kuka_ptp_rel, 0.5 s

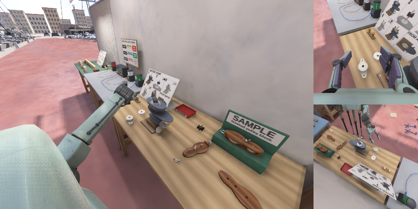R joints -107 89 75 92 -54 -60 137, 602 642 996, 51 66 -55, 79 -61 0, 76. Torso joints 618. Base. Head 41 32. Camera 223 59 1369, 64 56 -53, 66 -75 0

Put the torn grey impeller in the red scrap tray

PTP_REL {A1 10.12, A2 12.28, A3 -2.74, A4 -2.06, A5 1.97, A6 -20.02, A7 -18.29}
SET_torso({t1 1.2})
